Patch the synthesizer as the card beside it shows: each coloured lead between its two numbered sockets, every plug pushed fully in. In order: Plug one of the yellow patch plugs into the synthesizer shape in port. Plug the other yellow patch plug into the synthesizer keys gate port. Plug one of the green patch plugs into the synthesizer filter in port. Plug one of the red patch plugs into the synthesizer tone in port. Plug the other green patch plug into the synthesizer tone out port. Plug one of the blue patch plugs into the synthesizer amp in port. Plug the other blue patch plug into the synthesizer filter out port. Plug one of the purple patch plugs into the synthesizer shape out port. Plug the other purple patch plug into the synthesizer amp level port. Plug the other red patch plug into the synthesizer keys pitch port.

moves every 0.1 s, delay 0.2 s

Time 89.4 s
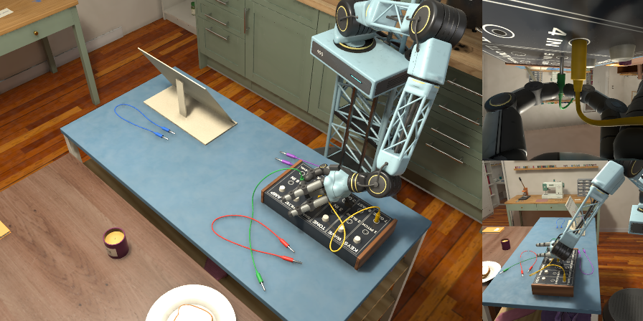C544 R549798537422545543451498413005t500482658i530624658m500511661r470625657e633675570

R501501500
R502501499
R504500498
R505500498
R505500498
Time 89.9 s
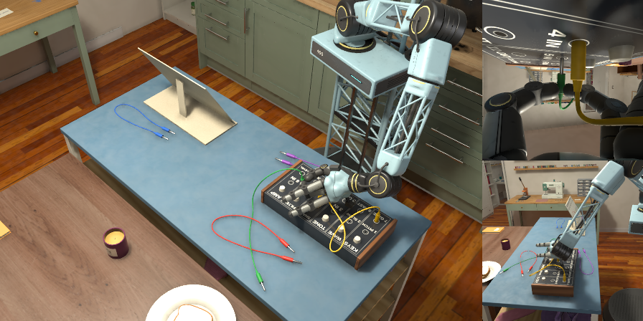C544 R550798537422545543451498413005t500482658i530624658m500511661r470625657e633675570

R504500498
R503501498
R501502499
R500503500
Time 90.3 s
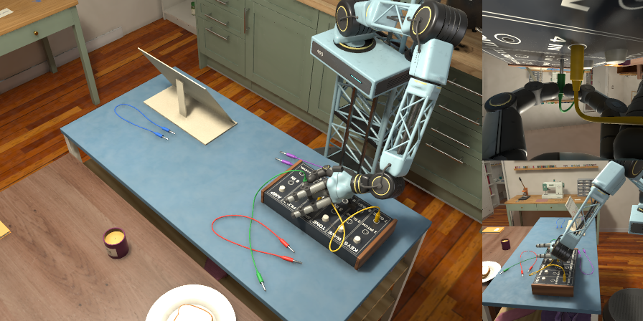C544 R552799536422545543451498413005t500482658i530624658m500511661r470625657e634675570

R500503501
R500504500
R500503500
hold
